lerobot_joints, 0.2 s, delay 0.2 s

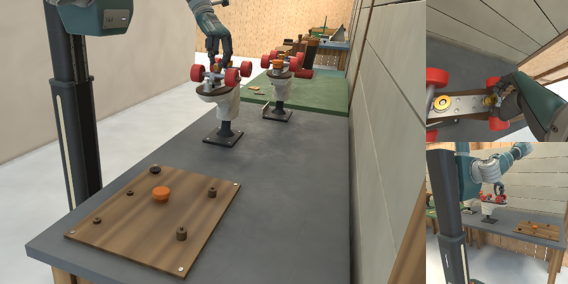R joints 118 17 -118 117 76 -84 130, 480 -3 1040, 0 0 -100, 86 -51 0, 31, tips 15 24 124, 24 69 125, 6 70 125, -10 40 64, -21 38 57. Torso joints 733. Base. Camera 815 -921 1199, -32 86 -40, 93 36 5
{"j1.pos": 118.0, "j2.pos": 16.8, "j3.pos": -118.2, "j4.pos": 117.2, "j5.pos": 75.6, "j6.pos": -83.7, "j7.pos": 129.9, "grip.pos": 32, "thumb_x.pos": 14.9, "thumb_y.pos": 23.7, "thumb_z.pos": 124.1, "index_x.pos": 23.6, "index_y.pos": 69.4, "index_z.pos": 125.4, "middle_x.pos": 6.3, "middle_y.pos": 69.9, "middle_z.pos": 124.7, "ring_x.pos": -9.8, "ring_y.pos": 40.1, "ring_z.pos": 64.0, "little_x.pos": -21.2, "little_y.pos": 38.0, "little_z.pos": 57.0, "t1.pos": 733.4, "forward.pos": 0.0, "left.pos": 0.0, "turn_left.pos": 0.0}

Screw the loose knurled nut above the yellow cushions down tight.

{"j1.pos": 119.8, "j2.pos": 32.2, "j3.pos": -122.3, "j4.pos": 124.4, "j5.pos": 61.6, "j6.pos": -54.0, "j7.pos": 86.4, "grip.pos": 32, "thumb_x.pos": 15.0, "thumb_y.pos": 24.1, "thumb_z.pos": 124.1, "index_x.pos": 23.6, "index_y.pos": 69.4, "index_z.pos": 125.4, "middle_x.pos": 6.3, "middle_y.pos": 69.9, "middle_z.pos": 124.7, "ring_x.pos": -9.9, "ring_y.pos": 40.2, "ring_z.pos": 65.8, "little_x.pos": -21.2, "little_y.pos": 39.1, "little_z.pos": 59.1, "t1.pos": 733.8, "forward.pos": 0.0, "left.pos": 0.0, "turn_left.pos": 0.0}
